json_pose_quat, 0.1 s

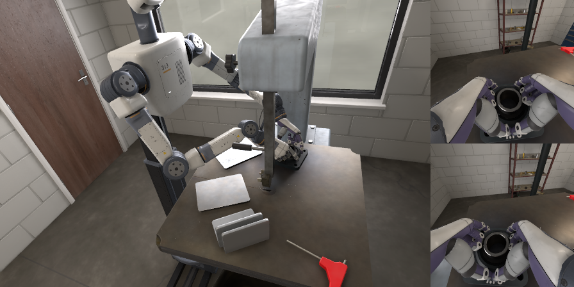R 561 95 33, 18 56 -81, 93 -36 -5, 62, tips 5 -3 123, 11 103 122, 6 44 68, -10 41 60, -21 40 55. L 562 120 33, 1 -56 -83, -99 -9 5, 58, tips 5 0 123, 11 -103 122, 6 -44 68, -10 -41 61, -22 -40 55. Base. Camera 762 -741 731, -45 67 -59, 87 47 -13
{"right": {"position": [0.561, 0.095, 0.033], "rotation": [0.193, -0.787, -0.534, -0.242], "gripper": 0.062, "thumb": [0.005, -0.003, 0.123], "index": [0.011, 0.103, 0.122], "middle": [0.006, 0.044, 0.068], "ring": [-0.010, 0.041, 0.060], "little": [-0.021, 0.040, 0.055]}, "left": {"position": [0.562, 0.120, 0.033], "rotation": [0.214, 0.712, -0.638, 0.201], "gripper": 0.058, "thumb": [0.005, 0.000, 0.123], "index": [0.011, -0.103, 0.122], "middle": [0.006, -0.044, 0.068], "ring": [-0.010, -0.041, 0.061], "little": [-0.022, -0.040, 0.055]}, "base": [0.000, 0.000, 0.000]}

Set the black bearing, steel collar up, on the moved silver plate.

{"right": {"position": [0.563, 0.108, 0.038], "rotation": [0.199, -0.782, -0.537, -0.247], "gripper": 0.047, "thumb": [0.015, 0.024, 0.124], "index": [0.016, 0.068, 0.124]}, "left": {"position": [0.563, 0.109, 0.038], "rotation": [0.220, 0.705, -0.641, 0.208], "gripper": 0.044, "thumb": [0.015, -0.027, 0.123], "index": [0.016, -0.070, 0.125], "middle": [0.006, -0.044, 0.067], "ring": [-0.010, -0.041, 0.060]}}
